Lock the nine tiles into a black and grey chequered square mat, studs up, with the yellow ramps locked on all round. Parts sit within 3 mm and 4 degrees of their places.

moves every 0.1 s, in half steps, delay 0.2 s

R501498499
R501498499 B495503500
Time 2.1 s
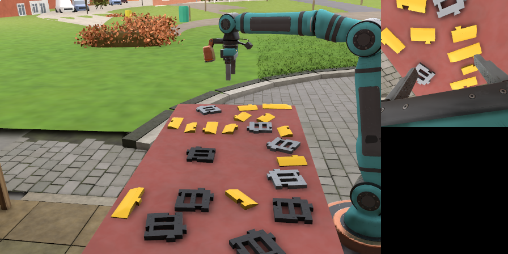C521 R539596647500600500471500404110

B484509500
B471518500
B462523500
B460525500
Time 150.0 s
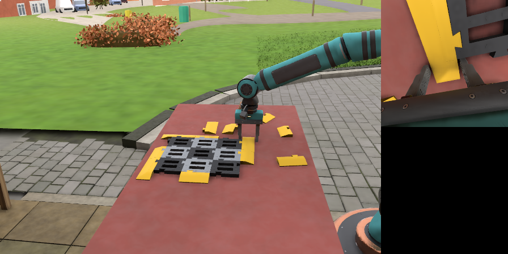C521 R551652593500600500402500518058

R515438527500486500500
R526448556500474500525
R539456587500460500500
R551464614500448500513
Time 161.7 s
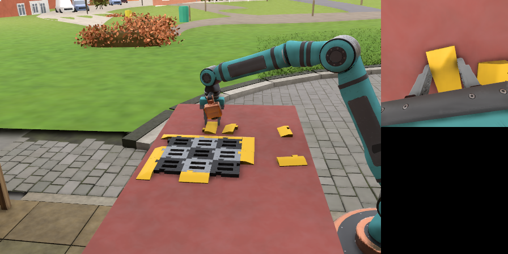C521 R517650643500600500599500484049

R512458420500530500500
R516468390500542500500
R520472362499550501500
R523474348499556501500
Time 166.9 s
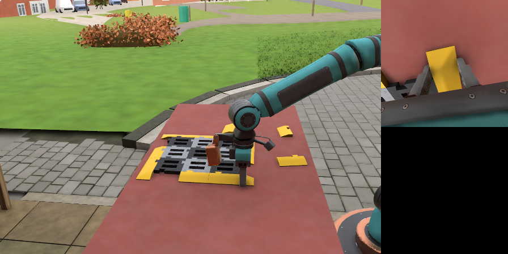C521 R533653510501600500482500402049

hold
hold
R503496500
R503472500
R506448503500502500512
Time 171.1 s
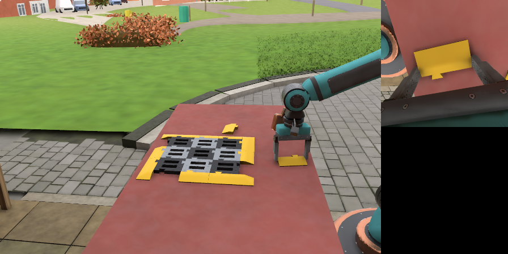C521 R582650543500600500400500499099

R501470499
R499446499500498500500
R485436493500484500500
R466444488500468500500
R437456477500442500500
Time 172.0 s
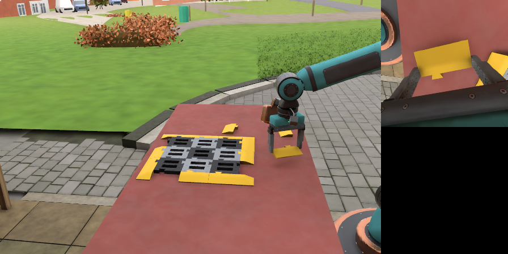C521 R571639540501600500406501466099

R372512456499388501500
R379522458499396501500
R392530462499406501500
R417534471499428501500
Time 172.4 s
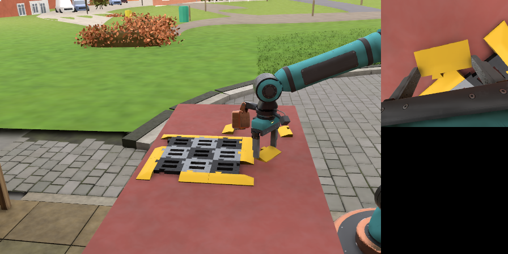C521 R551639534501600501442501418099

R441534479499448501500
R466524488499470501500
hold
hold
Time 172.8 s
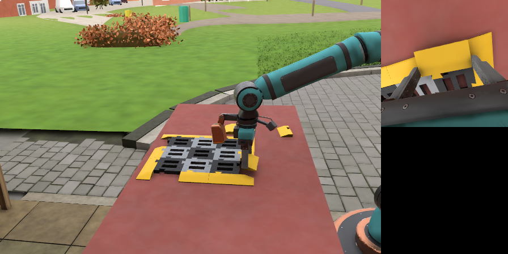C521 R538645529501600500478501402099

hold
hold
R503498500493500501500
R503498500489500503500
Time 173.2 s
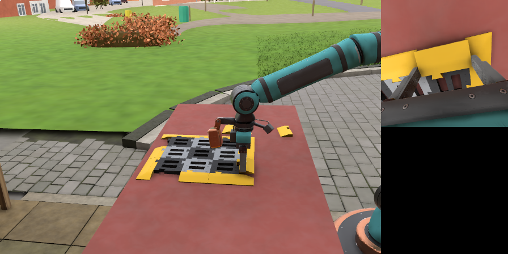C521 R536646528500600500482500402099

R503500500489500503500
R501504501
R501506504
R500506506
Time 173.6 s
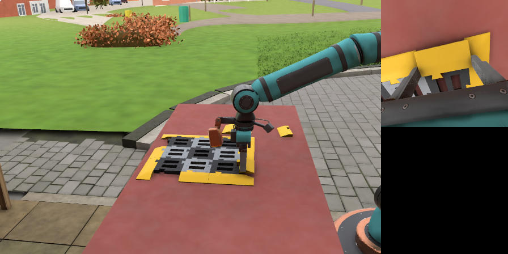C521 R536646528499600495482495402099

R501506504506500500500
R501508501511500497500
R501506499511500497500
hold
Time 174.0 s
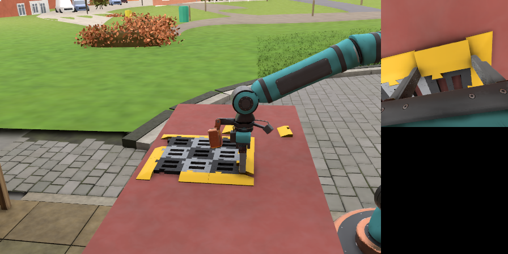C521 R536648529500600497482497402099

hold
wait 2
R503500500
R504502502
hold
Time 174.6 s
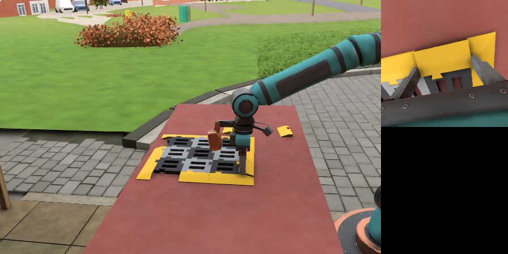C521 R536648529500600500482500402099

R503500500501500501511
hold
hold
R501498501
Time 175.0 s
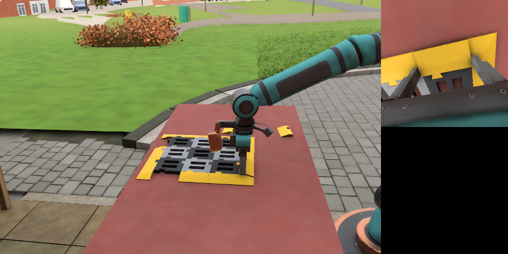C521 R536649529500600500482500402110

hold
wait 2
R503470500
R504446504
R515438519500498500500
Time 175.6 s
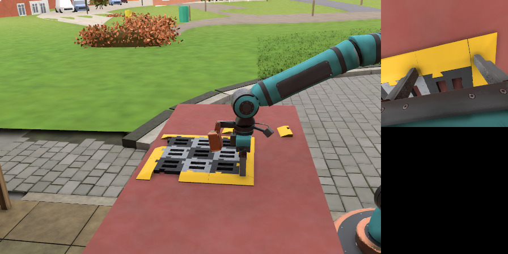C521 R536649529500600501482501402110

R529448539500496500500
R551462570499492499500
R570468596500490500500
R588474618500490500500
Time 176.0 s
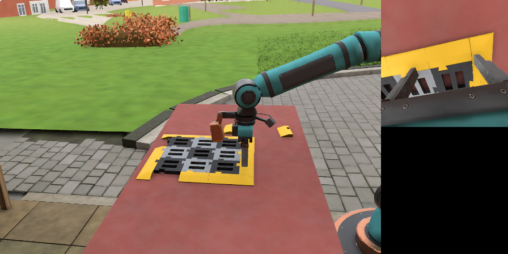C521 R540640534500600500484500401110

R598480631500490500500
R603488639500492500500
R605492641500492500500
R605498641
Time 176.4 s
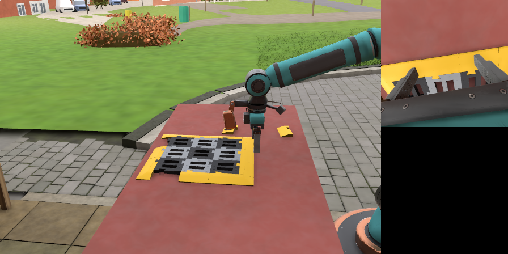C521 R552637551500600500489500401110

R606504642501494499500
R606510642
R606518642
R606522642
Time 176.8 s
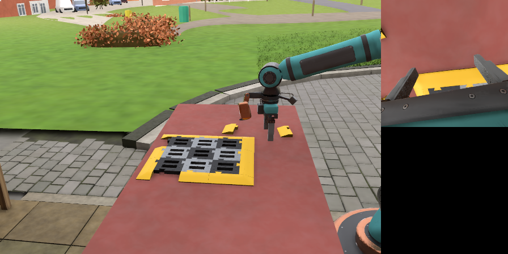C521 R571637576500600499493499400110

R605528641
R598532631
R588534618
R570536591
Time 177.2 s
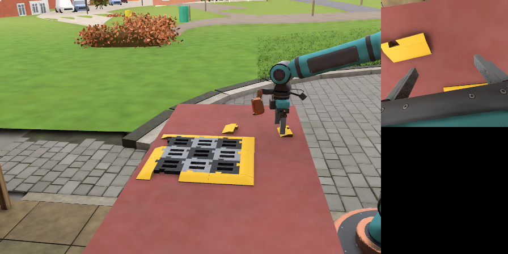C521 R587641598500600499493499400110

R551532568
R532522539
hold
hold
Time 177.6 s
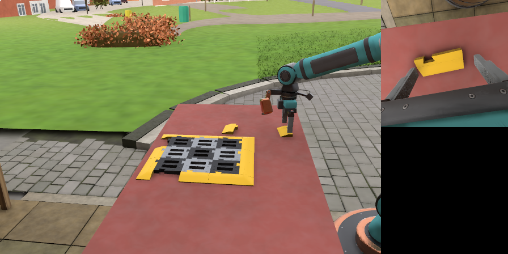C521 R596647610500600499493499400110

hold
hold
R500504500
R500508500501498501500
R501514499
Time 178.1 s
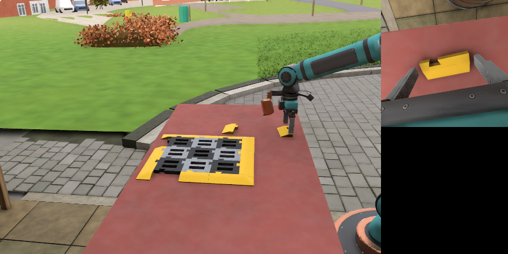C521 R597647611500600500493500400110

R501514499
R501510499500500500500
hold
R501502499
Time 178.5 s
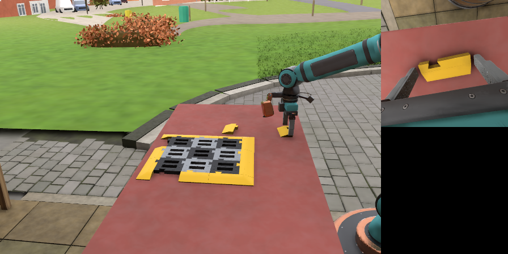C521 R597649611500600500494500400110

R501500499500500500478
hold
hold
hold
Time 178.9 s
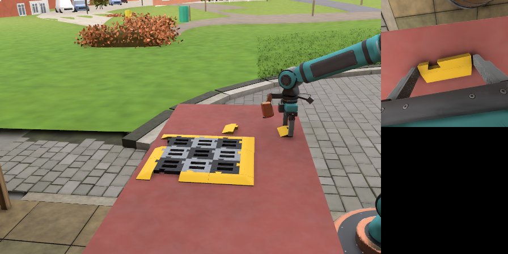C521 R597650611500600500494500400099

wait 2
R501470499
R499446499
R482438495
R458450491500498500500
R422464488500496500500
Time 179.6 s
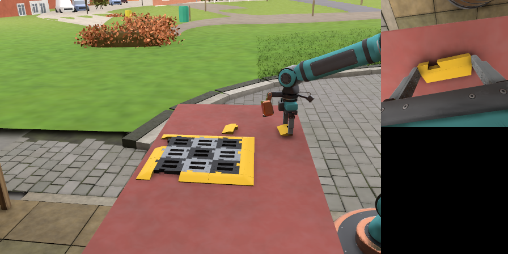C521 R597646611500600500494500400099

R393472484500494500500
R369474479
R353478474500496500500
R345480474
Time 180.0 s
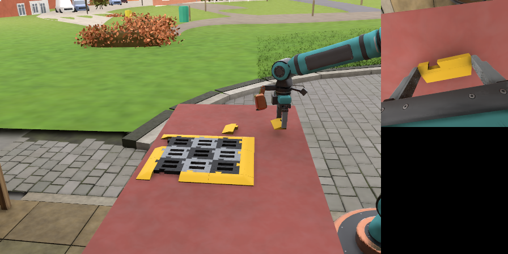C521 R584640610500600500496500400099

R342484474
R341488475
R341492473
R341494473500502503500
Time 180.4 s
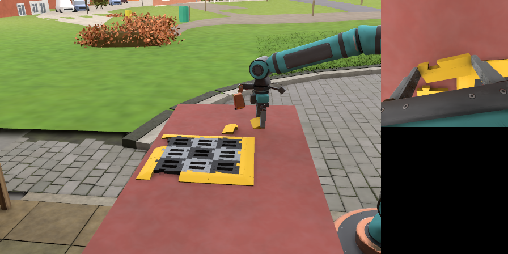C521 R563637607501600501497501400099

R341498473500504503500
R342500474
R341502475499506501500
R341506475499506501500
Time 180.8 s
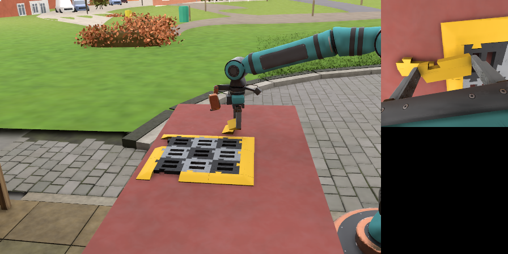C521 R537636603501600501496501400099

R341508475499508501500
R342512474501508501500
R342514474501510501500
R342518474501510501500
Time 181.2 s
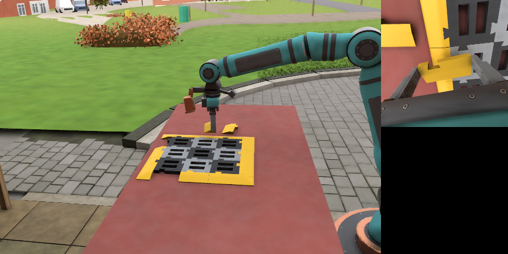C521 R509638599501600500492500400099

R343522476499510501500
R353524477499510501500
R370526477499510501500
R398524484
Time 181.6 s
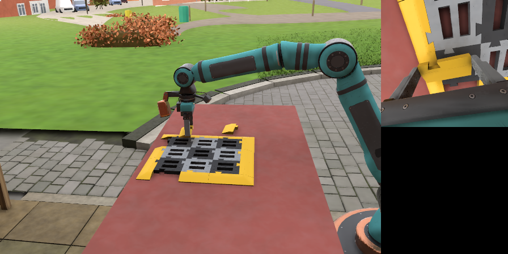C521 R483641595501600500487500401099

R428522489501506501500
R459514492
hold
hold
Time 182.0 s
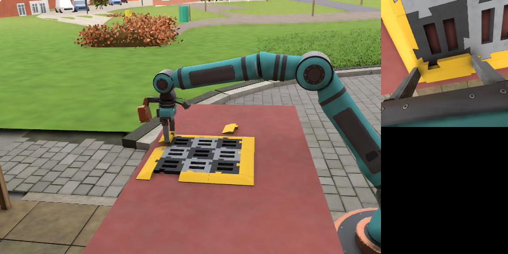C521 R468645593501600500483500401099

R500498500
hold
hold
R500496500493500501500
R499496499487500504500
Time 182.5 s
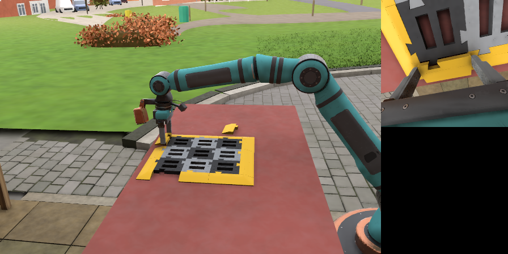C521 R465646593500600501482501402099

R499500499487500504500
R500504500
R503506503
R504506504500500500500
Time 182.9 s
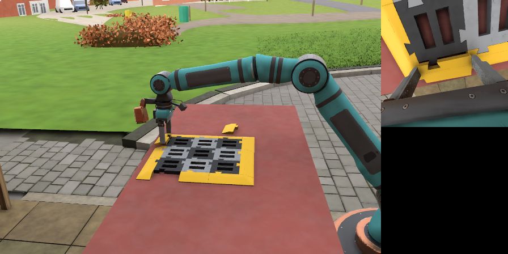C521 R465646593499600495482495402099

R506508503506500497500
R503506500511500497500
R501504499511500497500
hold
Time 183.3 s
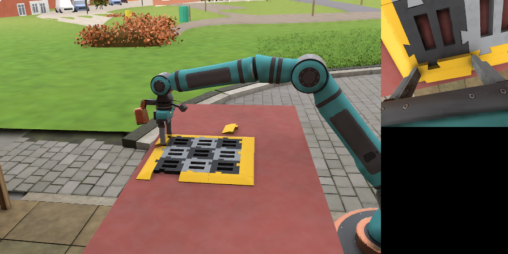C521 R465648593500600497482497402099

hold
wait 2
R503502500
R503504500
hold
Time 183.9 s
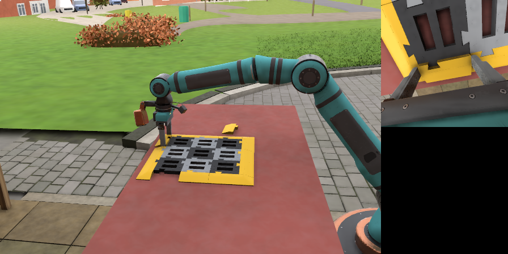C521 R465648593500600500482500402099

R501500499501500501511
R501498499
hold
R501498499500500500500
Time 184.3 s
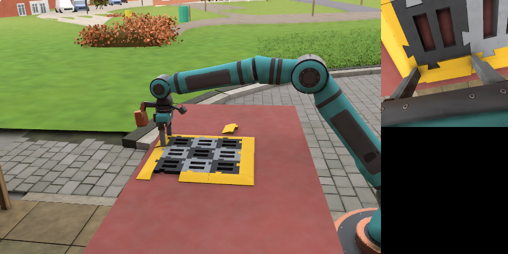C521 R465649593500600500482500402110

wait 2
R503470500
R504446502
R521436508
R542446518
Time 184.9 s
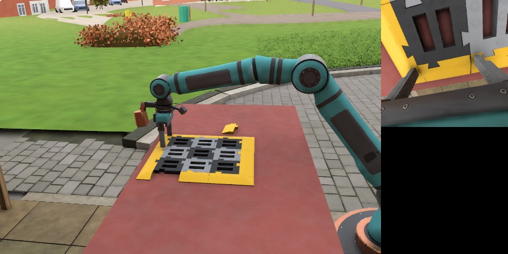C521 R465648593500600500482500402110

R571458531
R598466544500502500500
R622474552
R635480559500504500500
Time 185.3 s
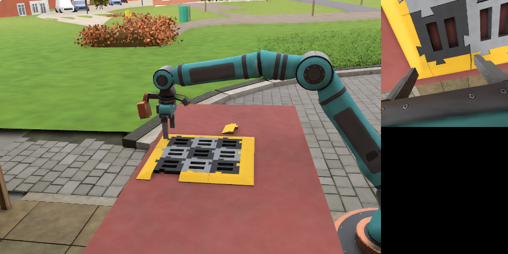C521 R470640595500600500482500402110

R642488561
R643496562500504500500
R643504562501506499500
R643510562501506499500
